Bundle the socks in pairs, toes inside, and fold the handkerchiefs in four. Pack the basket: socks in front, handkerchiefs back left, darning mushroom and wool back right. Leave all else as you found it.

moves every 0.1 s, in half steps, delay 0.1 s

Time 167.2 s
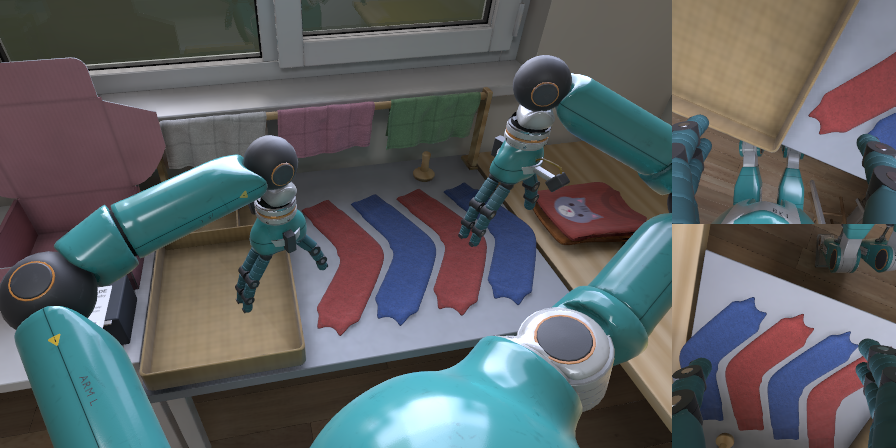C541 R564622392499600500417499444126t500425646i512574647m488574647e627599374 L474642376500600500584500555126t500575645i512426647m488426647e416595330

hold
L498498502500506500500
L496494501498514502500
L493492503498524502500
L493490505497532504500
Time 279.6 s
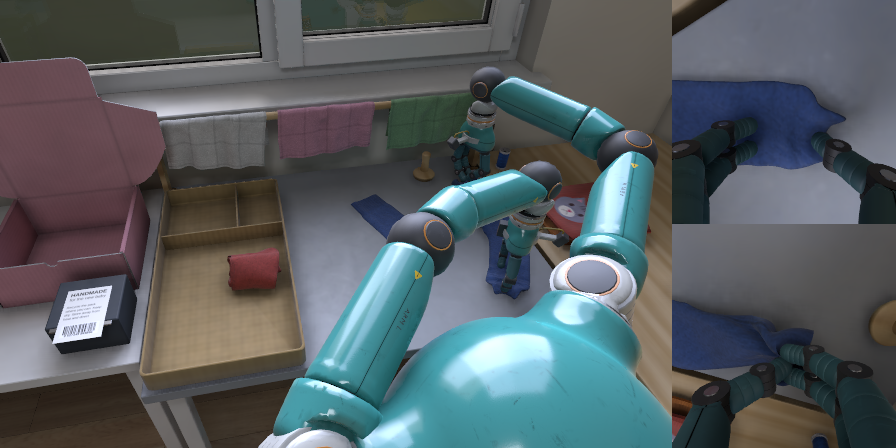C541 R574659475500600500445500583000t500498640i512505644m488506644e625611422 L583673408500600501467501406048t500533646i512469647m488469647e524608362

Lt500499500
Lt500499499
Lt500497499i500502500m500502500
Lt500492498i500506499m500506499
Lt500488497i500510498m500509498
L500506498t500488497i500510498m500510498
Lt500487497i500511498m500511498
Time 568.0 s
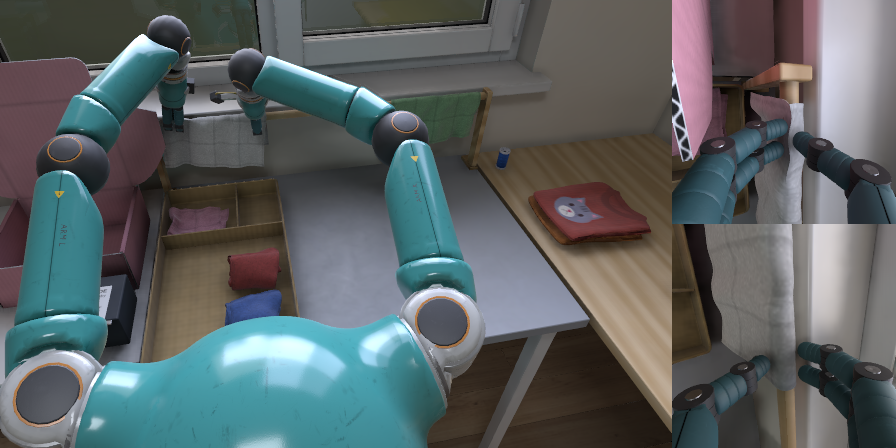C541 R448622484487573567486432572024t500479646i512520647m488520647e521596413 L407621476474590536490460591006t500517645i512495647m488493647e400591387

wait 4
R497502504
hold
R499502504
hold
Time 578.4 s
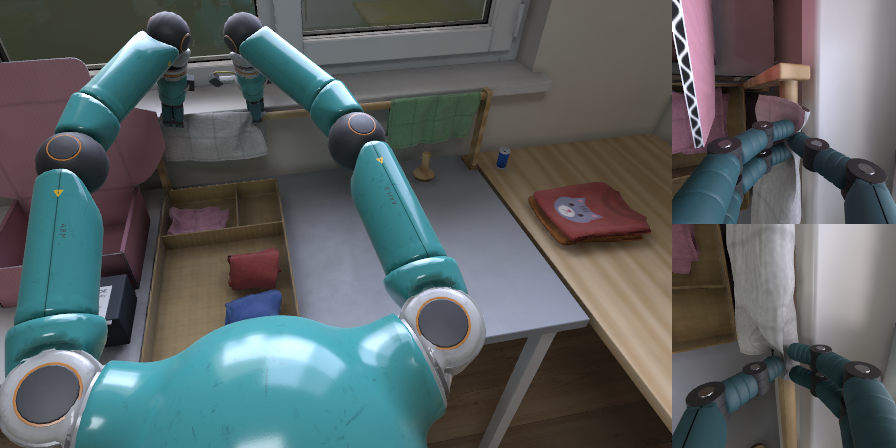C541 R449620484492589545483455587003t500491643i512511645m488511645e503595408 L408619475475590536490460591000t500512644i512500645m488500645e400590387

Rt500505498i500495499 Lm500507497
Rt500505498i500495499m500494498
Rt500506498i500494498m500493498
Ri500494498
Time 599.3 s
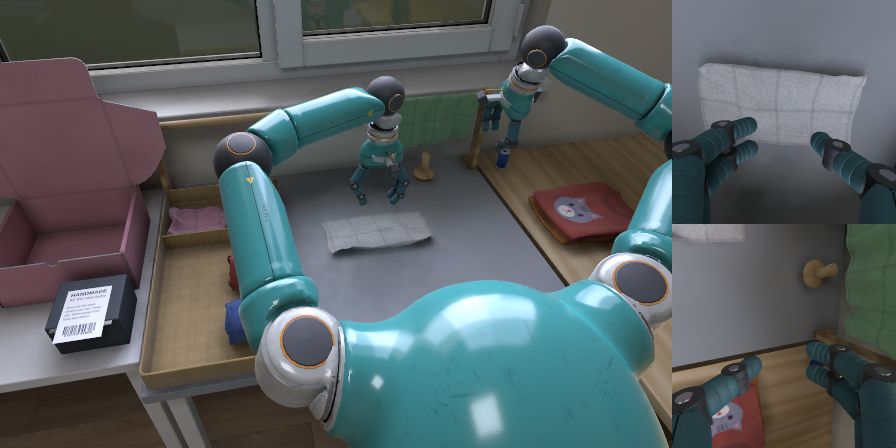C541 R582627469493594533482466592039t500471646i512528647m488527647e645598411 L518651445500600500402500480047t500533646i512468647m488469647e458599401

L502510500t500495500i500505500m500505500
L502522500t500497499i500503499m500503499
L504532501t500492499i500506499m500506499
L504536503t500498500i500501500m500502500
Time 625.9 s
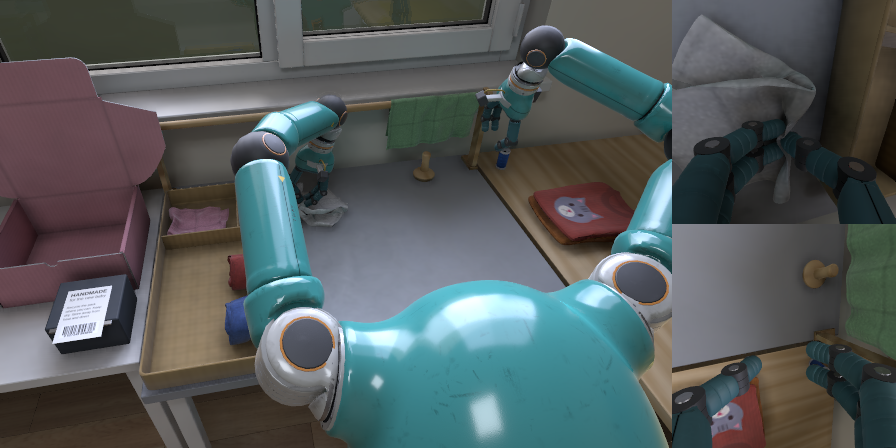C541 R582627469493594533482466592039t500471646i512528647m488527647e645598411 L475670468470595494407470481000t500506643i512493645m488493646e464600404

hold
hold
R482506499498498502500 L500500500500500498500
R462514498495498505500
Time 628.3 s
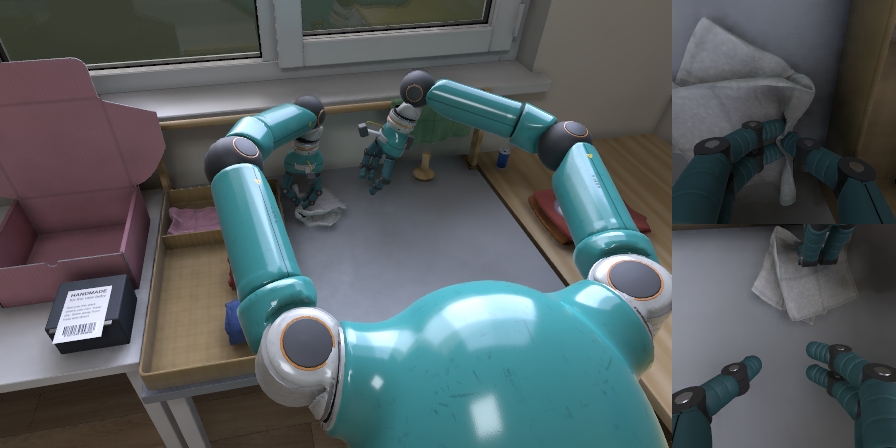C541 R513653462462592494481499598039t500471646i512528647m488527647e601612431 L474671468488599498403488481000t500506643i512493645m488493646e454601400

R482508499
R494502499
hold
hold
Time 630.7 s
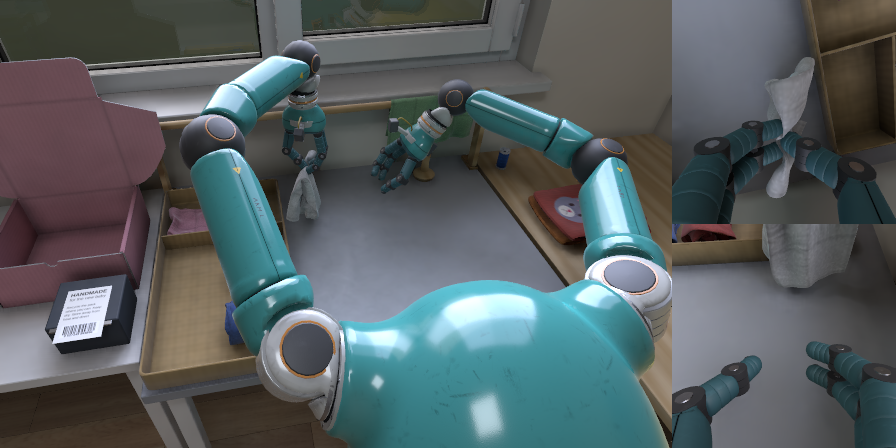C541 R521649459439578488481500598039t500471646i512528647m488527647e619620429 L480639461500600500401500517000t500506643i512493645m488493646e450587392

R503494494497500516500 L508476489500530500500
R503492494497500516500 L506482491500532500500
R503494494497500516500e521508493 L504482490500532500500
R503494492498498514500 L506480491500532500500
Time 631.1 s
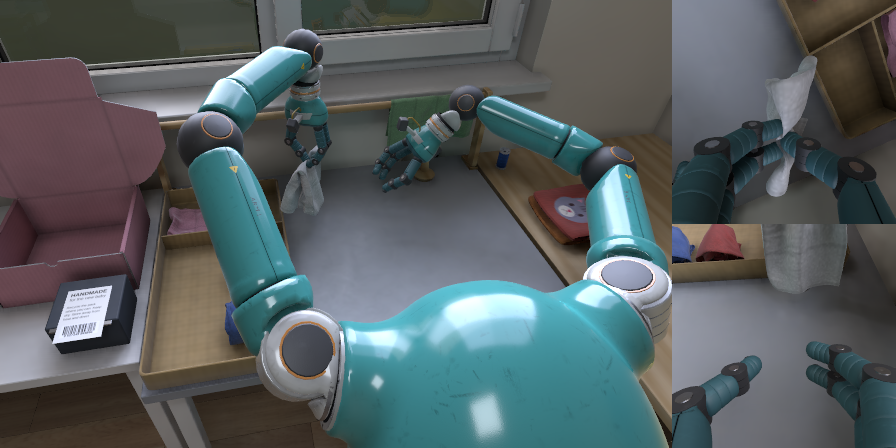C541 R522647458430570486481500598039t500471646i512528647m488527647e625623428 L481634458500600500408500539000t500506643i512493645m488493646e450585391

R503494492496500513500 L506480491500532500500
R503494494495500515500 L506480491500532500500
R503496494497500516500 L506482491500532500500
R503494494497500516500 L506482491500532500500
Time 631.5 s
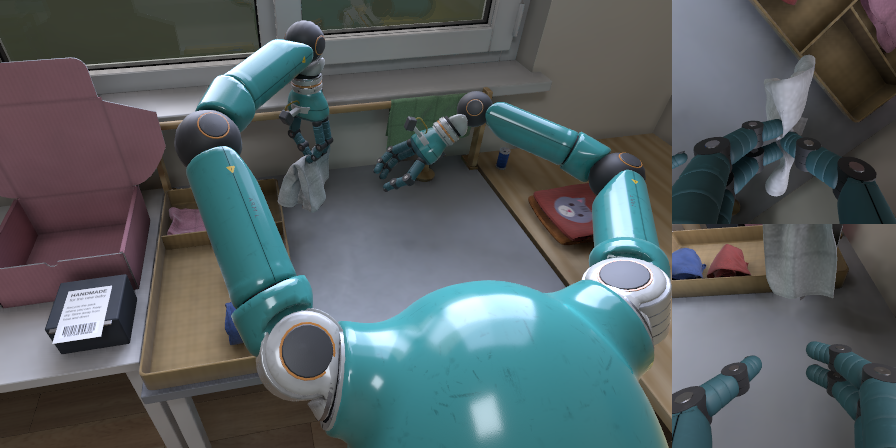C541 R522646457423561485481500598039t500471646i512528647m488527647e629626426 L482630456500600500420500560000t500506643i512493645m488493646e449584390

R503494494497500516500 L506480491500532500500
R503494492497500516500 L504480490500532500500
R503494492498500514500 L504482490500532500500
R503494494496500513500 L506480491500532500500
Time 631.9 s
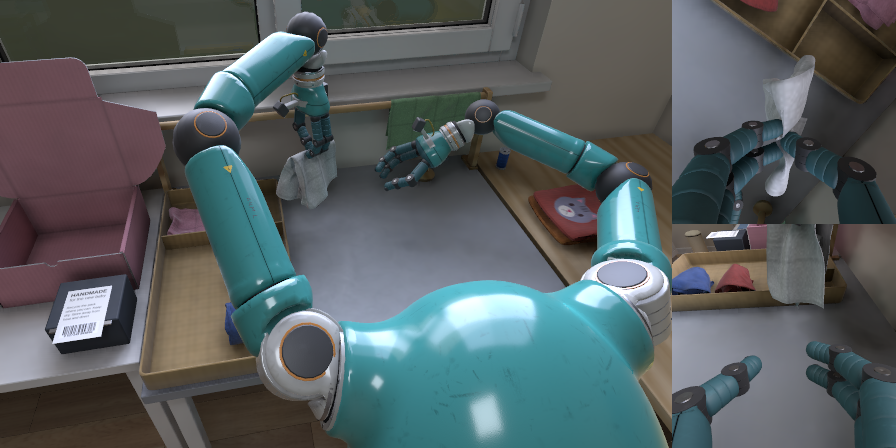C541 R523644455416552484481500598039t500471646i512528647m488527647e633630424 L483625454500600500437500578000t500506643i512493645m488493646e449583389

R501496494495498515500 L506480491500532500500
R501494492497498516500 L506480491500532500500
R501494492497500516500 L506482491500532500500
R503494494497500516500 L506482491500532500500
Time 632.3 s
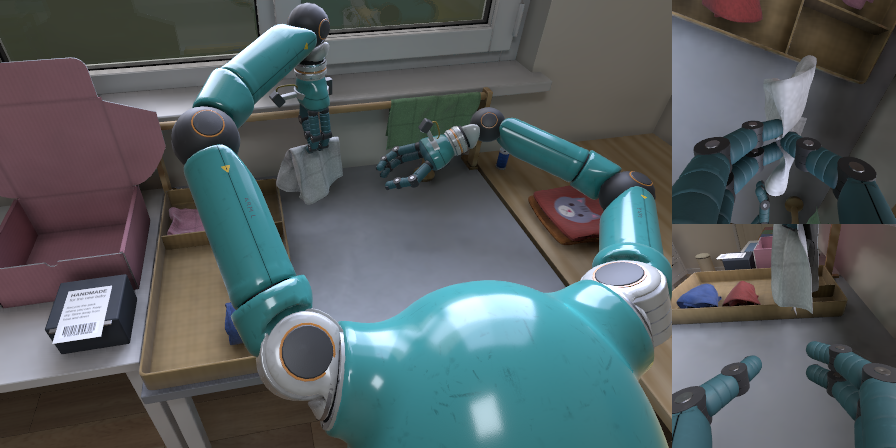C541 R523642454411542482480500598039t500471646i512528647m488527647e635634423 L484621452500600500458500591000t500506643i512493645m488493646e449582389

R503494494498500514500 L506480491500530500500
R503496494498500512500 L505484493500524500500
R501496496498500510500 L503488494500518500500e505490497
L502494498498510500500
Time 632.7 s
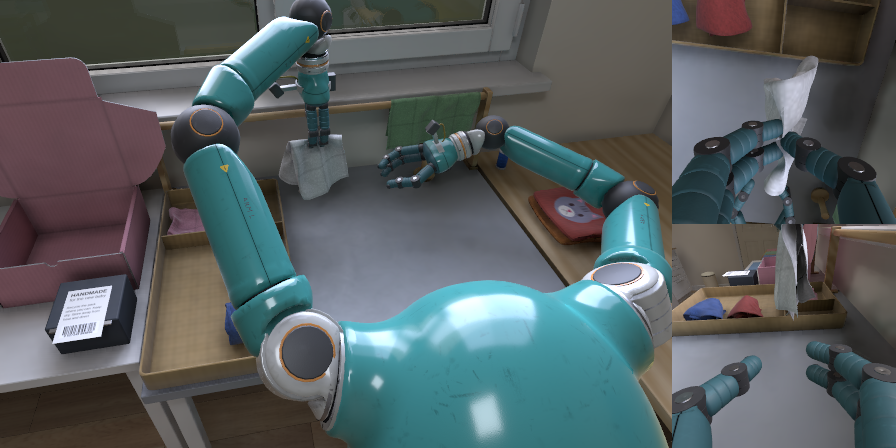C541 R524641453407532482481500598039t500471646i512528647m488527647e638638421 L486617450500600500478500597000t500506643i512493645m488493646e449581388

L500498500500504500500
L500502500
hold
hold
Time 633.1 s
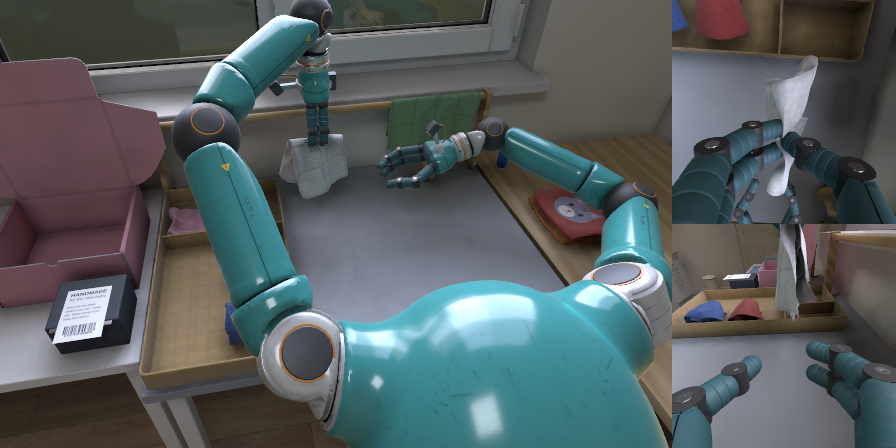C541 R524641453407531482481500598039t500471646i512528647m488527647e638639421 L486617450500600500481500598000t500506643i512493645m488493646e450580388

hold
hold
hold
hold
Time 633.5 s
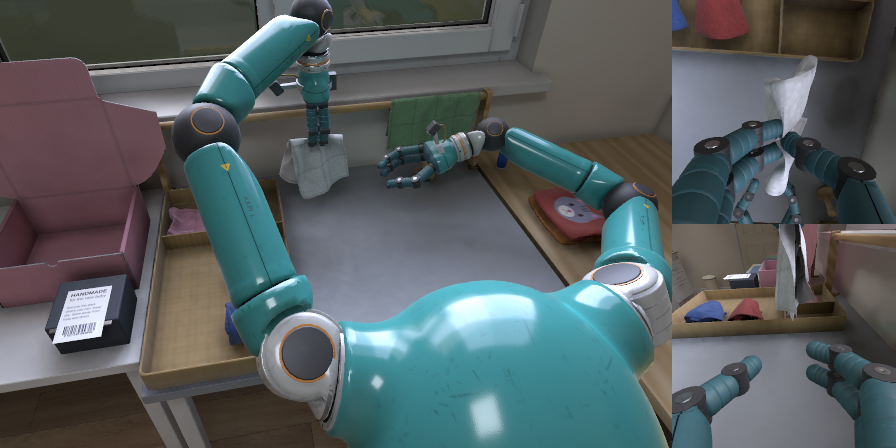C541 R524641453407531482481500598039t500471646i512528647m488527647e638639421 L486617450500600500481500598000t500506643i512493645m488493646e450580388

hold
R492496501
R482492501500500502500
R474488500
R469486501500500502500
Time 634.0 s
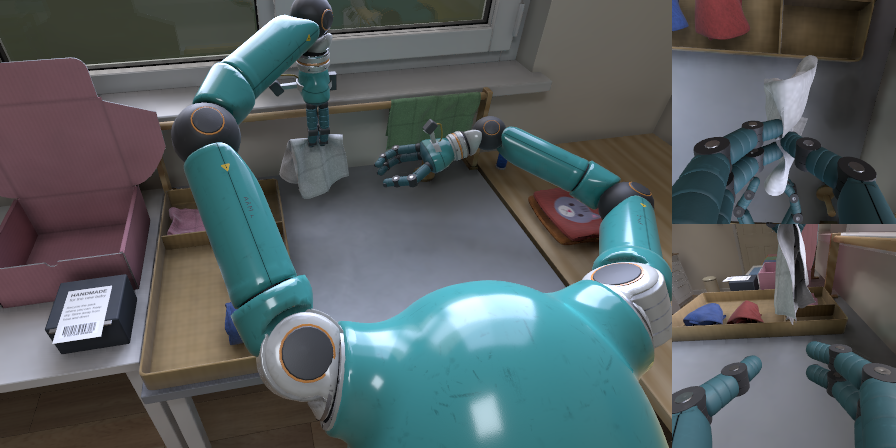C541 R521640453407530481480500598039t500471646i512528647m488527647e636639422 L486617450500600500481500598000t500506643i512493645m488493646e450580388

R467486501499500504500e478490512
R467488501e478494511
R473488502500500502500e480498509
R480492501500500502500
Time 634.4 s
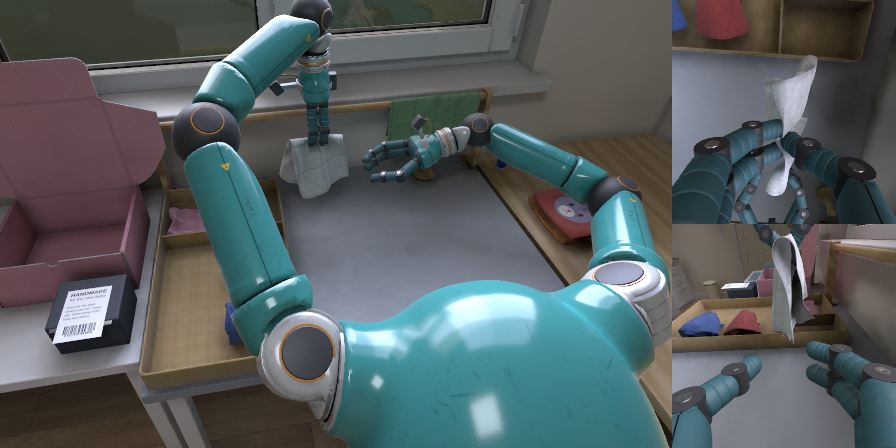C541 R514637453406529481480500598039t500471646i512528647m488527647e631638424 L486617450500600500481500598000t500506643i512493645m488493646e450580388

R490496500
hold
R500500500
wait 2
R494502499500500502500t500502500i500498500m500498500
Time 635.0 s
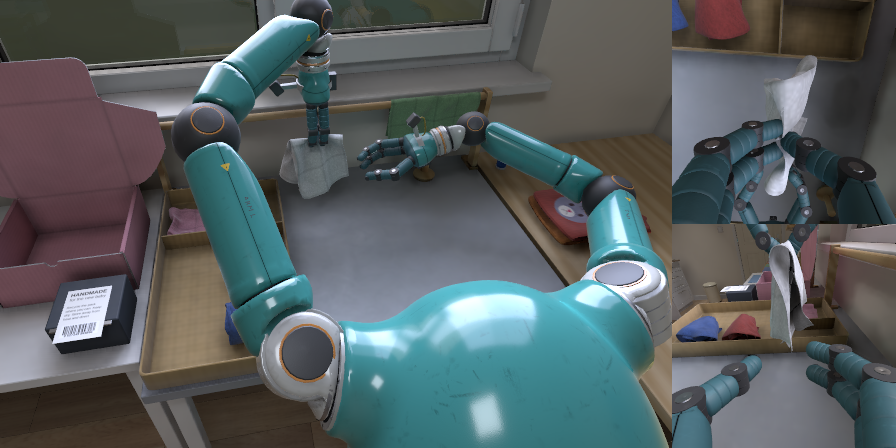C541 R512636453406528481480500598039t500471646i512528647m488527647e629638425 L486617450500600500481500598000t500506643i512493645m488493646e450580388

R486504500i500499500
R480506501499500504500t500506499i500495499m500495499
R478506500499502504500t500505500i500495500m500495500
R476506498499502504500t500501500i500499500m500499500
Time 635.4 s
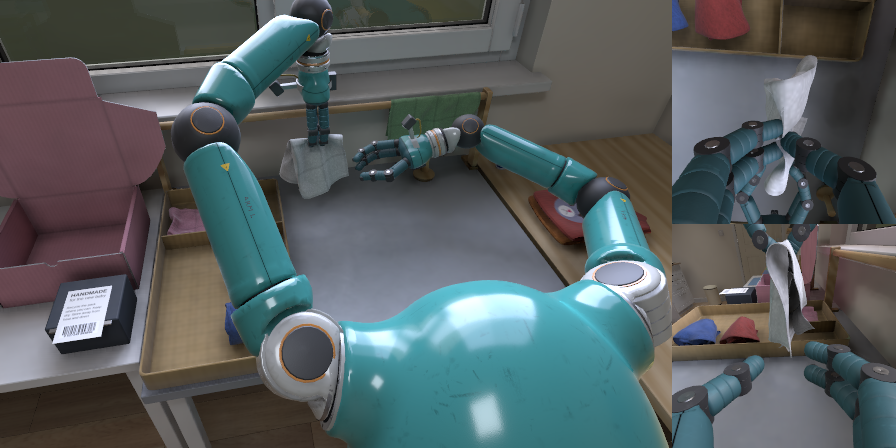C541 R509637453405526481480500598033t500475645i512525646m488525646e627639426 L486617450500600500481500598000t500506643i512493645m488493646e450580388

R476504498t500504499i500497499m500497499
R476504498t500501500i500498500m500498500
R476502496t500505499i500497499m500496499
R480500497t500508498i500494499m500494499
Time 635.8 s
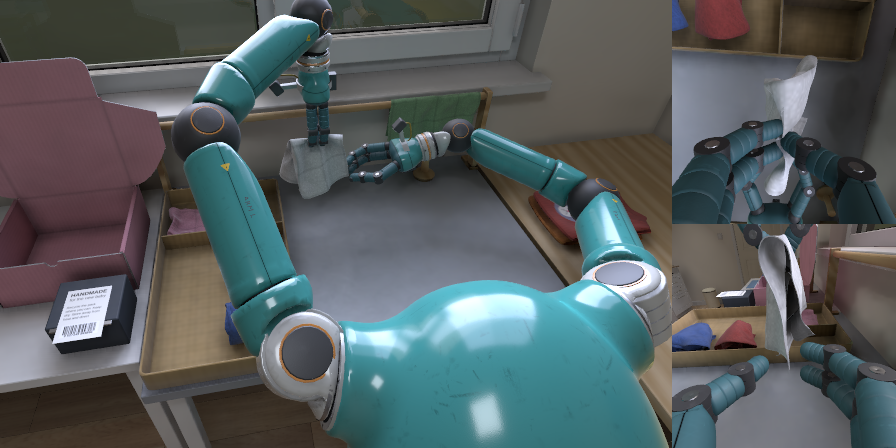C541 R504638453405524482481500598027t500478645i512522646m488522646e624641427 L486617450500600500481500598000t500506643i512493645m488493646e450580388

R486500498t500499501i500500501m500500501
R492500499t500497501i500501501
Rm500503501
hold
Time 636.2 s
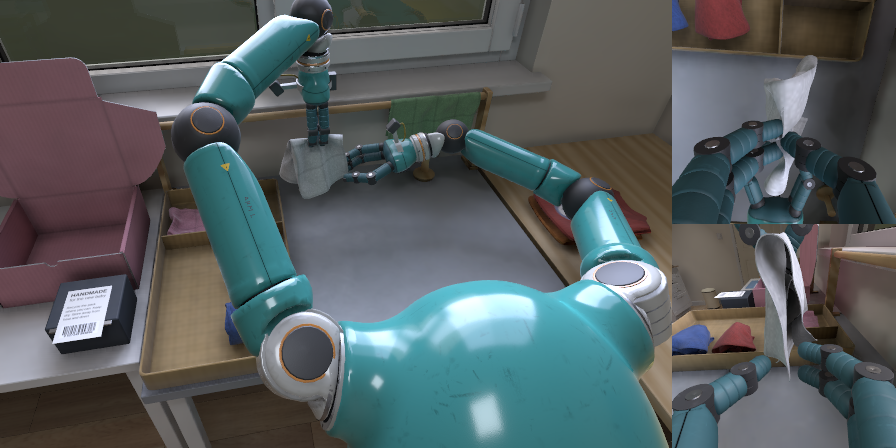C541 R501638452405524482481500598025t500479645i512521646m488520647e621641428 L486617450500600500481500598000t500506643i512493645m488493646e450580388

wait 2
Rt500502500i500499500m500498500
Rt500506499i500496499m500495499
Rt500502500i500499500m500498500
Rt500506498i500495499m500495499
Rt500499500i500501500m500501500
Rt500503499i500498499m500497499
Rt500500502i500498501m500499501
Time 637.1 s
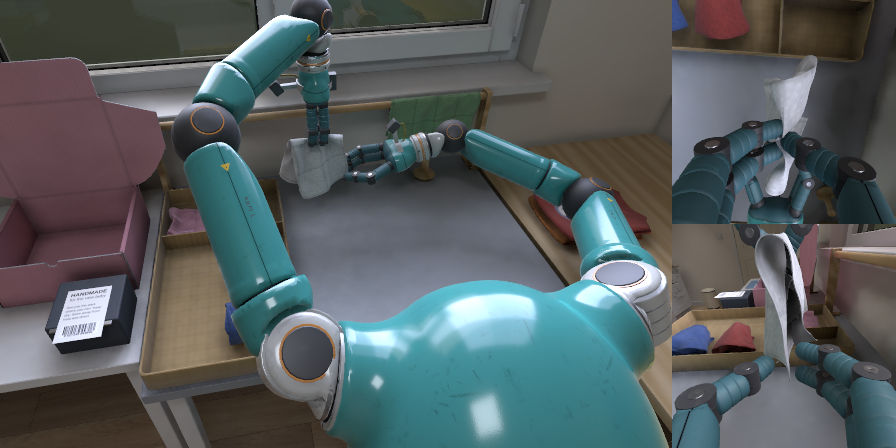C541 R501638452405524482481500598017t500483644i512518646m488516646e621641428 L486617450500600500481500598000t500506643i512493645m488493646e450580388

Rt500502500i500498500m500498500
Rt500506498i500494499m500494499
Rt500499500i500499500m500499500
Rt500499500i500501500
Rt500502500i500499500m500499500
Rt500500501i500500501m500499500
Rt500504499i500496499m500496499
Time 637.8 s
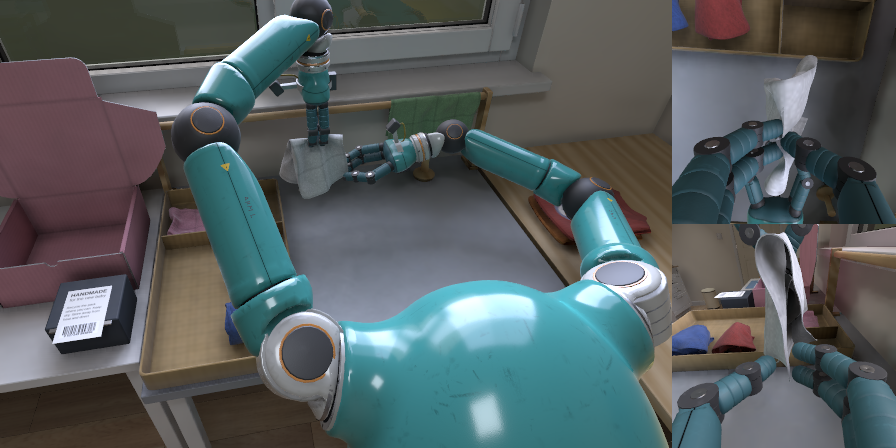C541 R501638452405524482481500598012t500486644i512515646m488514646e621641428 L486617450500600500481500598000t500506643i512493645m488493646e450580388

Rt500508497i500492498m500492498
Rt500501500i500499500m500499500
Rt500502500i500498500m500498500
Rt500496502i500503501m500503501
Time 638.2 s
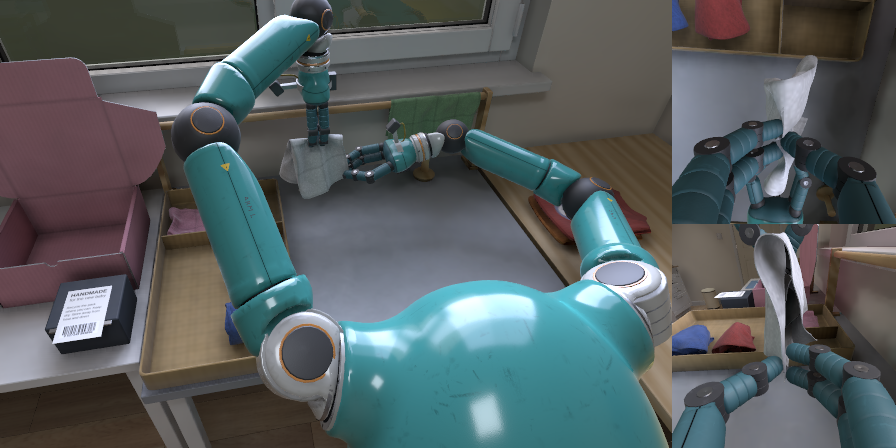C541 R501638452405524482481500598003t500490643i512511645m488509645e621641428 L486617450500600500481500598000t500506643i512493645m488493646e450580388

Rt500502500i500498500m500498500
Rt500499501i500499501m500501501
Rt500502500i500499500m500499500
Rt500499501i500500501m500501501
Rt500502500i500499500m500498500
Rt500501501i500498501m500498501
Rt500503501i500495500m500496500
Rt500504501m500495500
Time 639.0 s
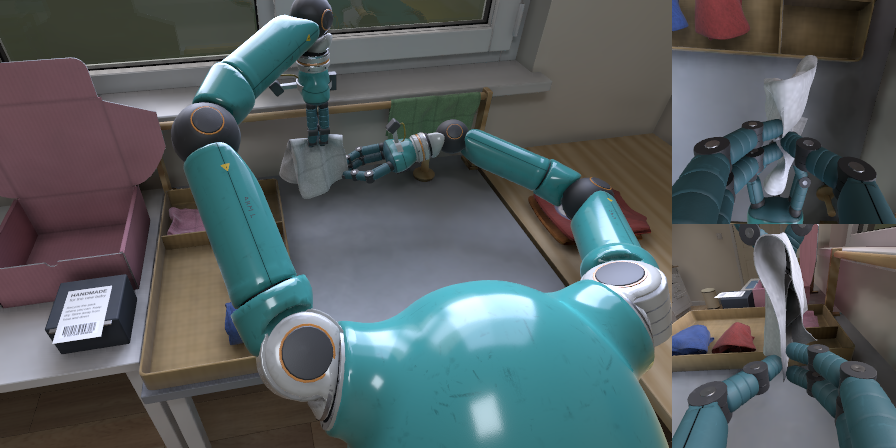C541 R501638452405524482481500598002t500490645i512510647m488509647e621641428 L486617450500600500481500598000t500506643i512493645m488493646e450580388

Rt500505500i500494500m500495500
Rt500505500i500495500m500495500
Rt500506500i500494500m500494500
Rt500505498i500496498m500496498
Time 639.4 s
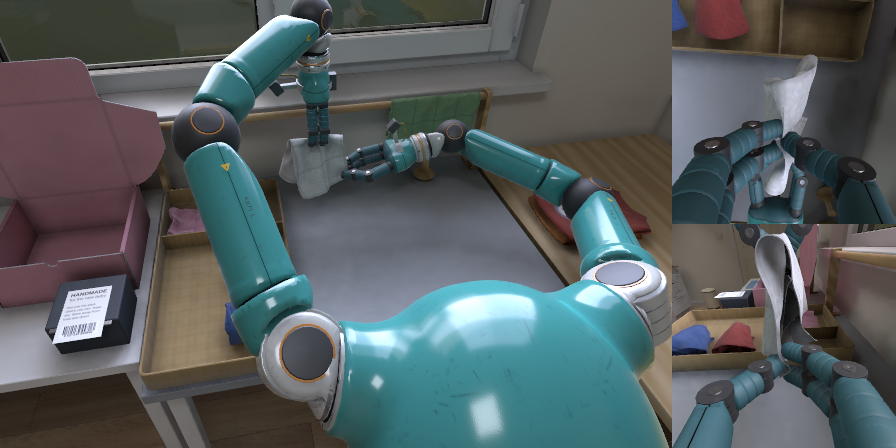C541 R501638452405524482481500598000t500493647i512506648m488505648e621641428 L486617450500600500481500598000t500506643i512493645m488493646e450580388

Rt500511495i500491496m500491496
Rt500517492i500487494m500487494
Rt500517492i500486494m500486494
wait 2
R508486501500500498500 L500498500
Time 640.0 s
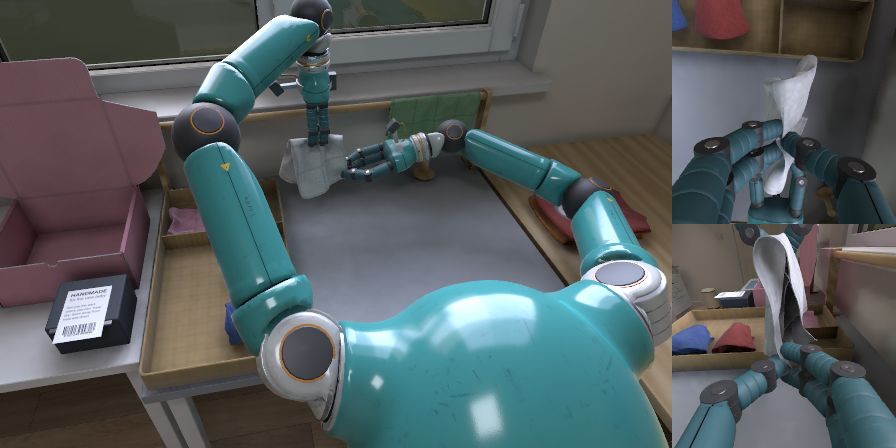C541 R501638452405524482481500598000t500495646i512505648m488503647e621641428 L486617450500600500481500598000t500506643i512493645m488493646e450580388

R514472502501500494500 L498494500
R518460503501500492500 L498492500
R520454503502500490500e510454502 L500492500
R523452506502500488500e508448501 L500490500
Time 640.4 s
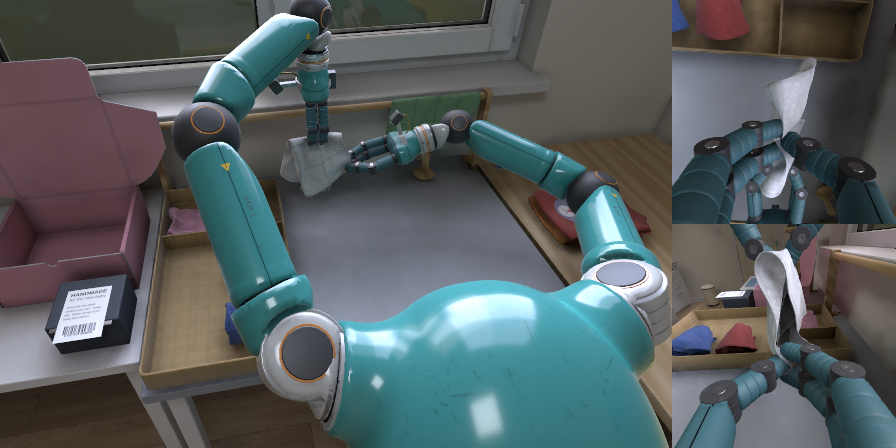C541 R504633452406528482481500598000t500495646i512505648m488503647e622636428 L485616450500600500481500598000t500506643i512493645m488493646e450580388

R523450506502498488500e504452501 L498490498
R519450505502500488500e502452500 L498490498
R514450502502500488500 L498492500
R510448502502500488500 L498492500
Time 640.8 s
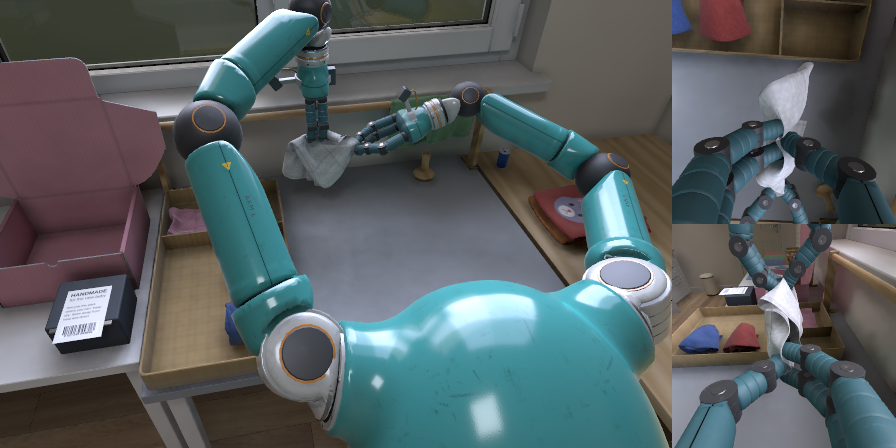C541 R508622453409536482481500598000t500495646i512505648m488502647e623625428 L485614450500600500481500598000t500506643i512493645m488493646e451579388

R508448503502500488500 L498492500
R504456503502500488500 L498492500
R502468500502500490500
R500482500m500489495 L500498500
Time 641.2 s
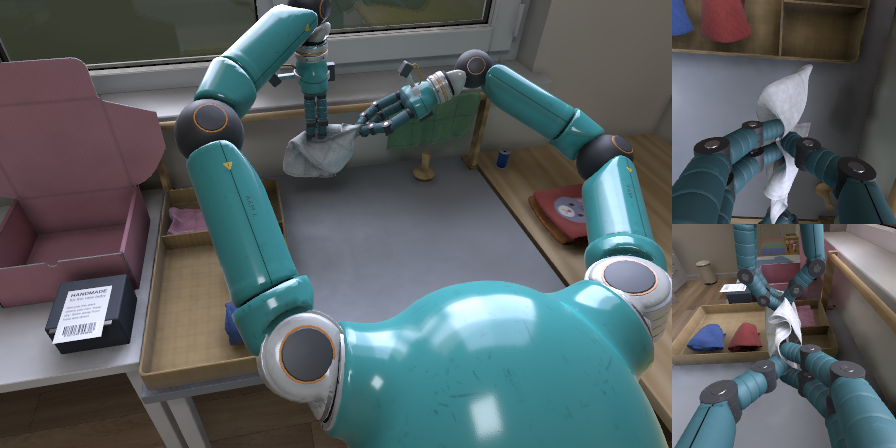C541 R510612454412545482480500598000t500495646i512505648m488502647e620616429 L485612450500600500481500598000t500506643i512493645m488493646e451579388

hold
hold
hold
hold
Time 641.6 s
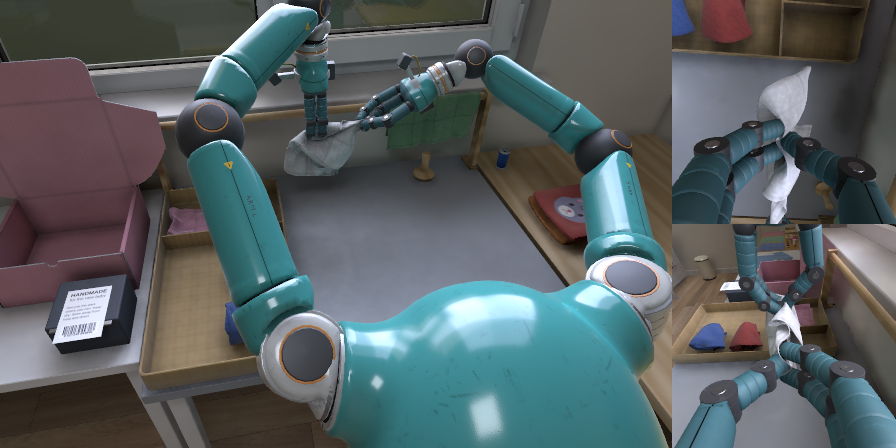C541 R510610454413547483480500598000t500495646i512505648m488502647e619614429 L485612450500600500481500598000t500506643i512493645m488493646e452579388

R502498500 L500498500
R502496500 L500496500t500496498i500504498m500504498
L500496500t500504501i500497501m500497500
R500496500 L500496500t500508502i500494501m500494501
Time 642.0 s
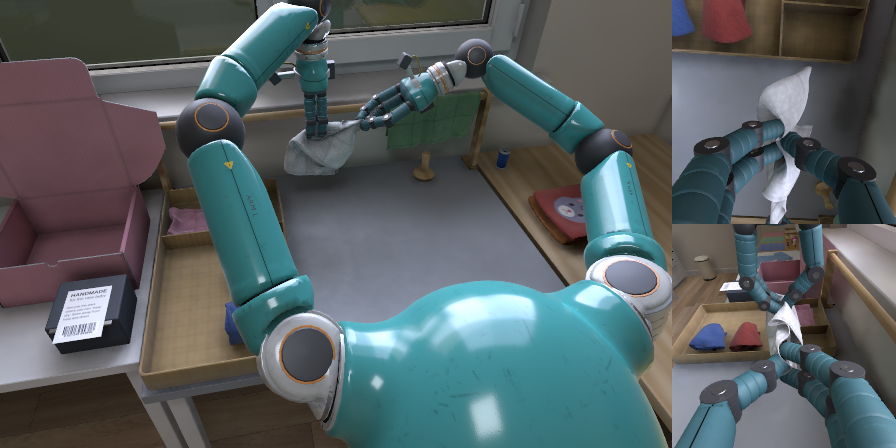C541 R510609454413547483480500598000t500495646i512505648m488502647e619614429 L485611450500600500481500598000t500506643i512493645m488493646e452578388

R500494500 L500496500t500514502i500488501m500488501
R500494500 L500496500t500508502i500494501m500493501
R500496500 L500494500t500510500i500491500m500490500
R500496500 Li500494500m500494500
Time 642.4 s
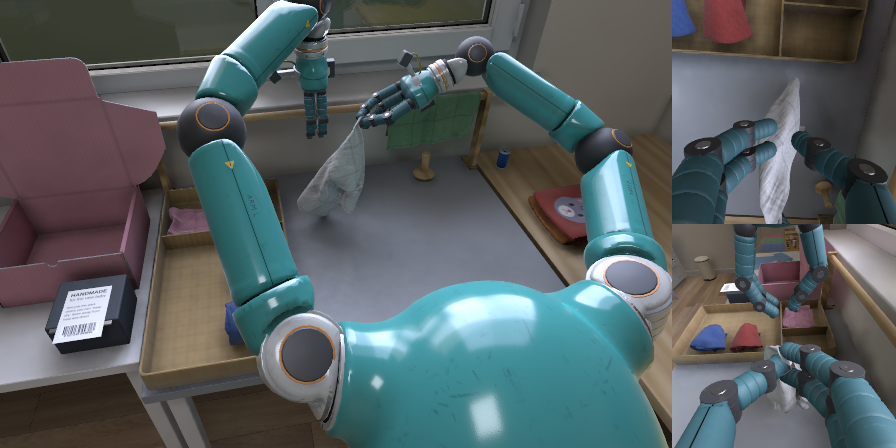C541 R510608454413547483480500598000t500495646i512505648m488502647e619614429 L485611450500600500481500598015t500517646i512485646m488485647e452578388

hold
Lt500502500
hold
hold
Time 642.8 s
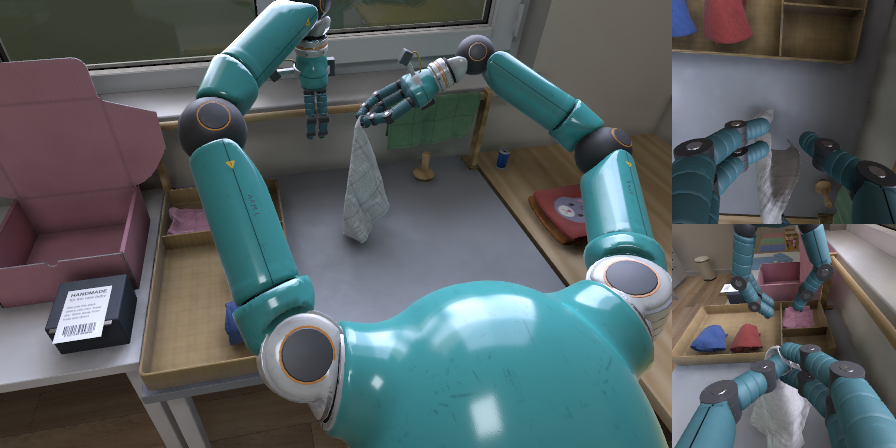C541 R510608454413547482480500598000t500495646i512505648m488502647e619613429 L485610450500600500481500598026t500522645i512479646m488479647e452578388

L498498500t500501500i500499500m500499500
R502500500501500496500 L488492498t500506500i500493500m500493500
R506498501501500492500 L474488496500500498500
R508490501501500492500 L463490492502500490500i500495500
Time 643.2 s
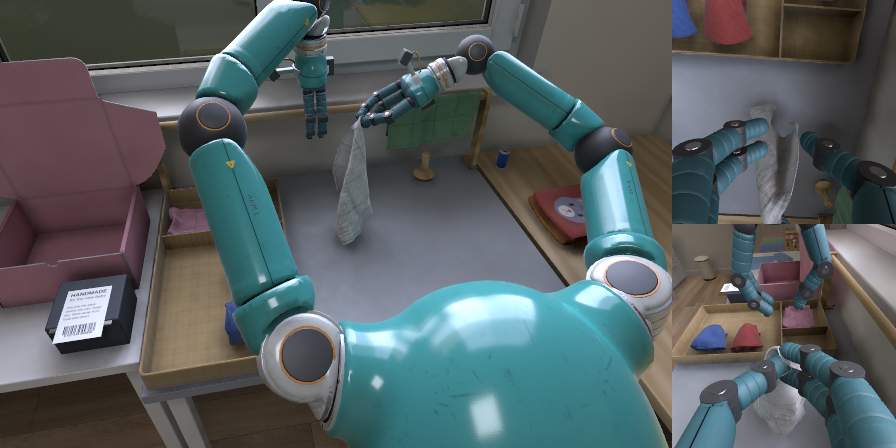C541 R511608454414547483480500598000t500495646i512505648m488502647e619613429 L484609450500600500481500598030t500524645i512477646m488477647e452578387

R508484501501500492500 L457496491504500478500m500498500
R508482501503500492500 L453506490505500470500
R510482502504500490500 L453512490505500468500
R512482502501502492500 L453514490505500468500
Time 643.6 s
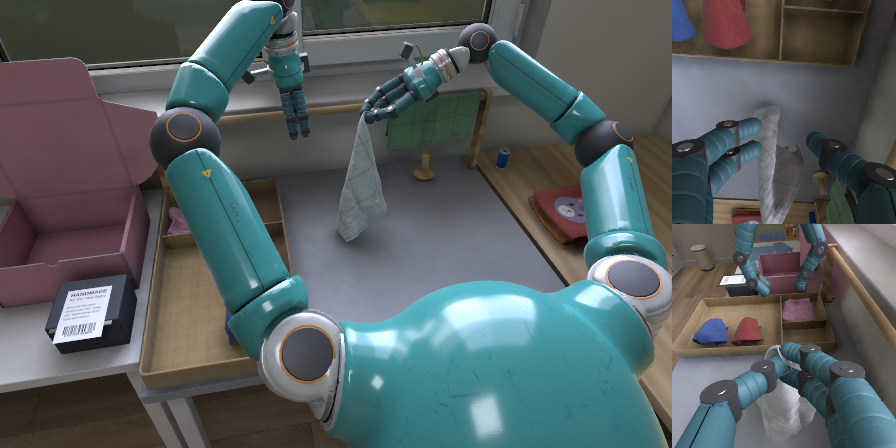C541 R512605454417553483480500598000t500495646i512505648m488502647e617609428 L475609448514599503481500598039t500528645i512473646m488472647e442581383

R510478500501504492500e501472492 L455516490508500467500
R510480500503504492500 L464518494508500467500
R510478500505502495500 L476522496506500466500
R512480502505502495500 L492526497506500466500
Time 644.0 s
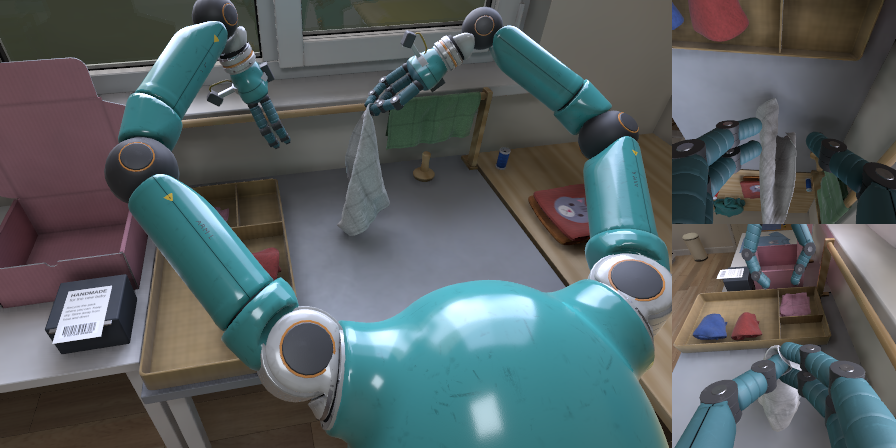C541 R515601454420558486482499598000t500495646i512505648m488502647e617604427 L467612446538592508481500598039t500529645i512473646m488472647e428588375

R512480500503504492500 L504528499506500466500
R510480500503504492500 L510530500505500468500
R510480500505504493500 L512530500507500469500
R510480500505504495500 L514532500508500467500
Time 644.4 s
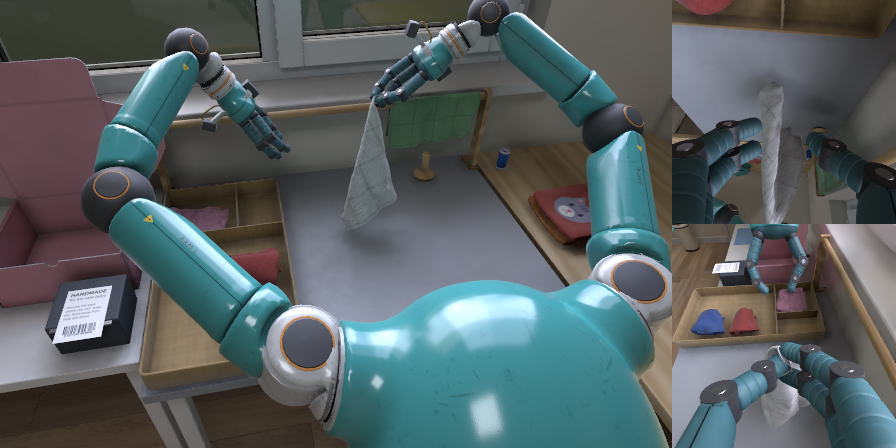C541 R517597454422562490484497599000t500495646i512505648m488502647e617600426 L467617446559580511481501598039t500529645i512473646m488472647e420596370

R510480500503504494500 L514532500508500467500
R510480500503502492500 L512532502506500466500e479528478
R510480500504502490500 L512532502506500466500
R510480502502500488500 L512532500508500467500
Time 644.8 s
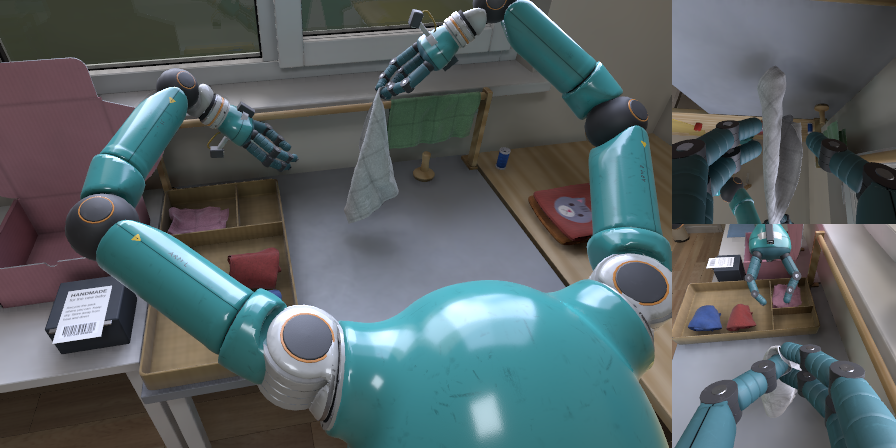C541 R520593454425566493487495599000t500495646i512505648m488502647e616596425 L471624446577562515481500598039t500529645i512473646m488472647e414603365

R510482502502500486500 L514530500507500469500
R508486501502500488500 L510526502504500474500
R506490501501500492500 L508520501503500480500
hold
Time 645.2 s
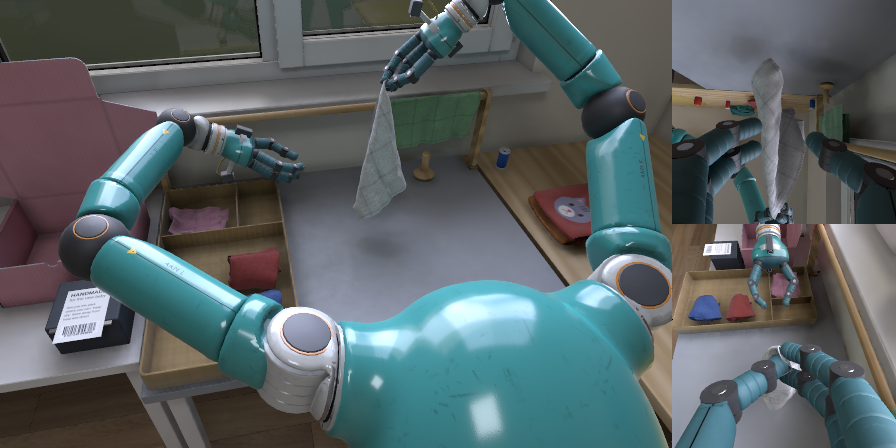C541 R522589455431573495486494599000t500496646i512505648m488502647e612591424 L474630447589542517481500598039t500529645i512473646m488472647e411610363

R502498500 L502502498501500496500
hold
hold
hold
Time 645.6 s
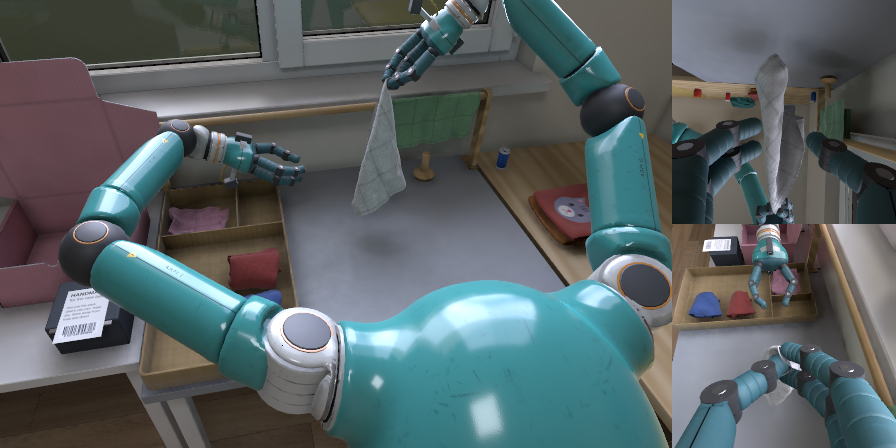C541 R522588455433574495486494599000t500496646i512505648m488502647e611590423 L474631447591538517481500598039t500529645i512473646m488472647e411611362

hold
hold
hold
hold
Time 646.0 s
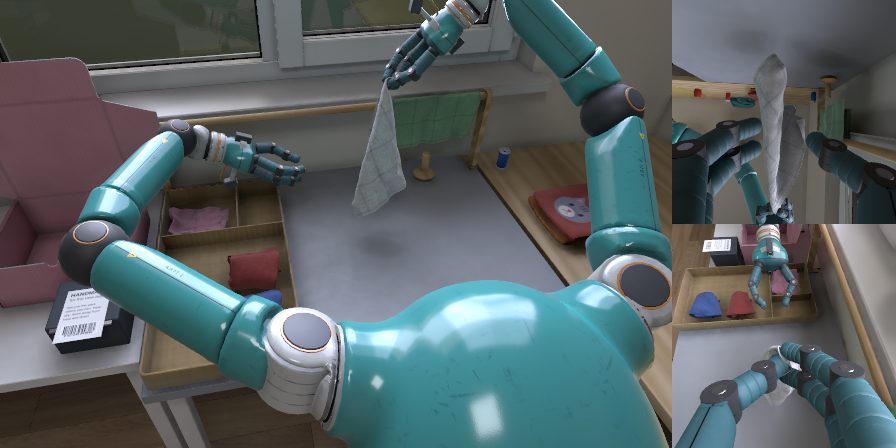C541 R522588455433574495486494599000t500496646i512505648m488502647e611590423 L474631447591538517481500598039t500529645i512473646m488472647e411611362

hold
hold
hold
hold
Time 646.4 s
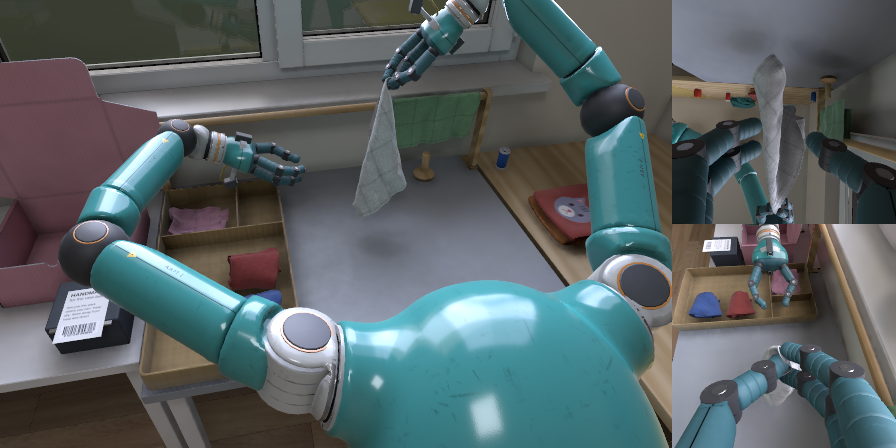C541 R522588455433574495486494599000t500496646i512505648m488502647e611590423 L474631447591538517481500598039t500529645i512473646m488472647e411611362

hold
hold
hold
hold
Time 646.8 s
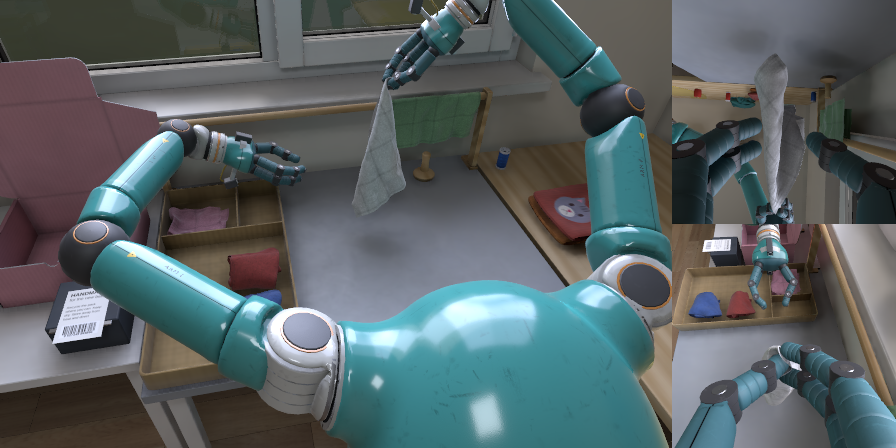C541 R522588455433574495486494599000t500496646i512505648m488502647e611590423 L474631447591538517481500598039t500529645i512473646m488472647e411611362

hold
hold
hold
R500500498500494500500 L504502501
R501500494500488500500 L508502501
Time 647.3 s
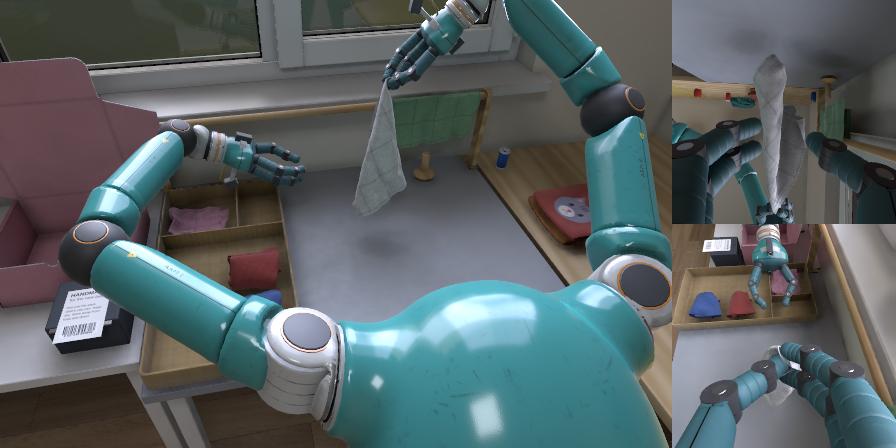C541 R522588455433574495486494599000t500496646i512505648m488502647e611590423 L474631447591538517481500598039t500529645i512473646m488472647e411611362

R501500492500484500500 L512502502
R504500490500482500500 L514502502
R504500490500480500500 L514502502
R503502492500480500500 L514502500
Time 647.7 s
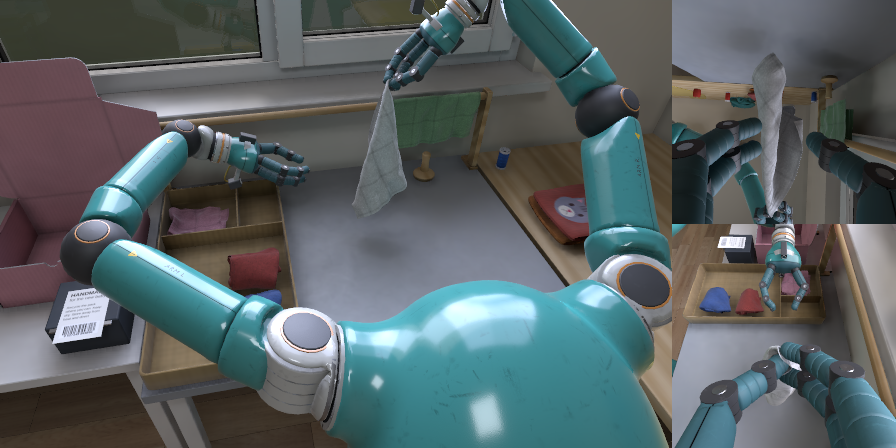C541 R523588453433573488475494597000t500496646i512505648m488502647e609591424 L477631447591538517481501598039t500529645i512473646m488472647e411612363

R501502492500480500500 L514502500502498500500
R502500490500480500500 L514502502
R502500490500478498500 L512502502
R504500490500478498500 L514504500
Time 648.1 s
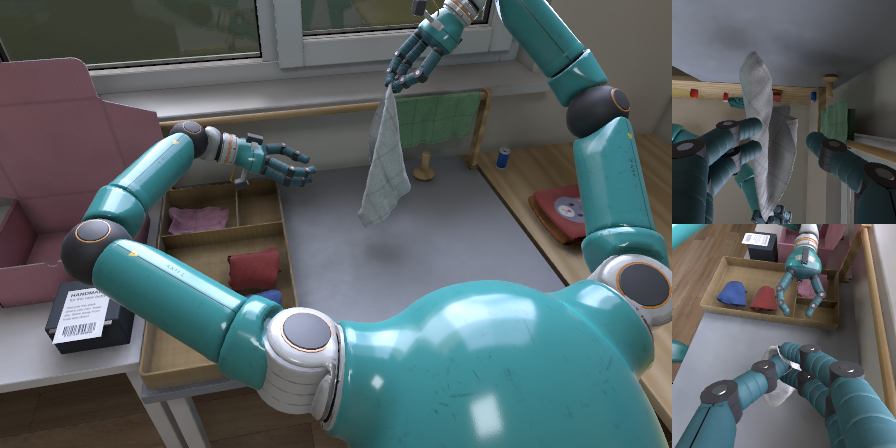C541 R523588451436573478461494592000t500496646i512505648m488502647e606591425 L480632447591538518480500598039t500529645i512473646m488472647e411612363

R502500490500480500500 L514504500
R504500490500480500500e484494497 L514502502
R504500490498480500500 L516502503
R502498490498480500500 L514502500
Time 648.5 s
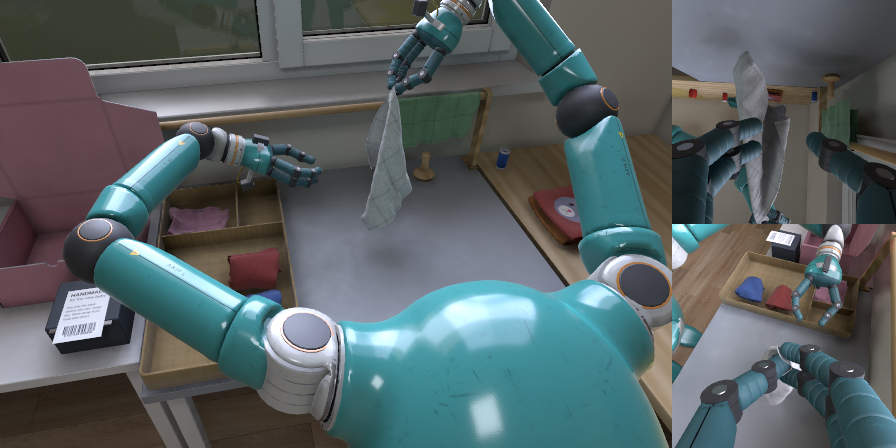C541 R524589449440574468447494584000t500496646i512505648m488502647e601591425 L483632448591538518480500598039t500529645i512473646m488472647e411612364

R501500492500484500500 L512502500
R501500494500488500500 L510502502
hold
R500500498500498500500
